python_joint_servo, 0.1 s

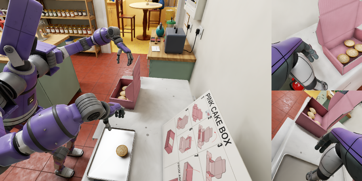R joints 126 44 -79 84 109 -69 -41, 595 -132 94, 11 -1 -99, 22 98 1, 62, tips 15 8 125, 21 85 126, 4 85 126, -13 85 121. L joints 110 74 -53 90 102 -76 8, 542 344 141, -9 -33 -94, -97 26 0, 64, tips 15 -7 125, 21 -86 125, 4 -86 125, -13 -86 122. Torso joints 299. Base. Camera 751 -504 593, -11 77 -63, 99 14 0
right.servo_j([2.197, 0.776, -1.371, 1.463, 1.900, -1.210, -0.723])
right.gripper.move(0.062)
right.move_thumb(0.015, 0.008, 0.125)
right.move_index(0.021, 0.085, 0.126)
right.move_middle(0.004, 0.085, 0.126)
right.move_ring(-0.013, 0.085, 0.121)
left.servo_j([1.928, 1.284, -0.920, 1.571, 1.788, -1.324, 0.133])
left.gripper.move(0.064)
left.move_thumb(0.015, -0.007, 0.125)
left.move_index(0.021, -0.086, 0.125)
left.move_middle(0.004, -0.086, 0.125)
left.move_ring(-0.013, -0.086, 0.122)
torso.move(0.299)
base.move(0.000, 0.000, 0.000)

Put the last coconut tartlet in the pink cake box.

right.servo_j([2.161, 0.764, -1.323, 1.243, 1.932, -1.306, -1.025])
right.move_index(0.021, 0.086, 0.126)
right.move_middle(0.004, 0.086, 0.126)
left.servo_j([1.928, 1.284, -0.919, 1.570, 1.789, -1.325, 0.132])
left.move_thumb(0.015, -0.007, 0.124)
left.move_middle(0.004, -0.085, 0.125)
